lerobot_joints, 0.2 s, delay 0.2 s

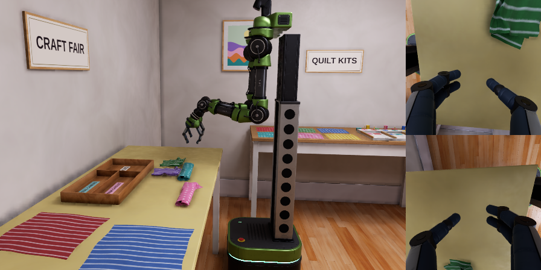R joints -23 -5 108 -16 -65 -156, 472 -89 907, 0 0 -100, -100 -1 0, 47, tips 0 -32 146, 12 31 146, -12 31 146. L joints -18 -7 110 -13 -64 -161, 471 119 908, 0 0 -100, 100 0 0, 46, tips 0 32 145, 12 -31 146, -12 -31 147. Torso joints 728. Base. Camera 251 2163 1326, 8 -98 -18, -100 -8 1
{"right_j1.pos": -22.6, "right_j2.pos": -5.3, "right_j3.pos": 107.9, "right_j4.pos": -15.6, "right_j5.pos": -65.2, "right_j6.pos": -156.0, "right_grip.pos": 37, "right_thumb_x.pos": 0.0, "right_thumb_y.pos": -32.5, "right_thumb_z.pos": 145.5, "right_index_x.pos": 11.5, "right_index_y.pos": 31.1, "right_index_z.pos": 146.4, "right_middle_x.pos": -11.5, "right_middle_y.pos": 31.1, "right_middle_z.pos": 146.5, "left_j1.pos": -17.6, "left_j2.pos": -7.1, "left_j3.pos": 109.7, "left_j4.pos": -12.7, "left_j5.pos": -64.3, "left_j6.pos": -160.7, "left_grip.pos": 37, "left_thumb_x.pos": 0.0, "left_thumb_y.pos": 32.4, "left_thumb_z.pos": 145.3, "left_index_x.pos": 11.5, "left_index_y.pos": -30.7, "left_index_z.pos": 146.4, "left_middle_x.pos": -11.5, "left_middle_y.pos": -31.0, "left_middle_z.pos": 146.6, "t1.pos": 728.1, "forward.pos": 0.0, "left.pos": 0.0, "turn_left.pos": 0.0}

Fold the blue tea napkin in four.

{"right_j1.pos": -22.7, "right_j2.pos": -5.2, "right_j3.pos": 107.8, "right_j4.pos": -15.7, "right_j5.pos": -65.3, "right_j6.pos": -155.9, "right_grip.pos": 37, "right_thumb_x.pos": 0.0, "right_thumb_y.pos": -33.1, "right_thumb_z.pos": 145.2, "right_index_x.pos": 11.5, "right_index_y.pos": 31.6, "right_index_z.pos": 146.3, "right_middle_x.pos": -11.5, "right_middle_y.pos": 31.3, "right_middle_z.pos": 146.6, "left_j1.pos": -17.5, "left_j2.pos": -7.0, "left_j3.pos": 109.6, "left_j4.pos": -12.6, "left_j5.pos": -64.3, "left_j6.pos": -160.7, "left_grip.pos": 37, "left_thumb_x.pos": 0.0, "left_thumb_y.pos": 32.9, "left_thumb_z.pos": 145.3, "left_index_x.pos": 11.5, "left_index_y.pos": -31.7, "left_index_z.pos": 146.0, "left_middle_x.pos": -11.5, "left_middle_y.pos": -31.5, "left_middle_z.pos": 146.4, "t1.pos": 728.1, "forward.pos": 0.9, "left.pos": 28.0, "turn_left.pos": 0.0}
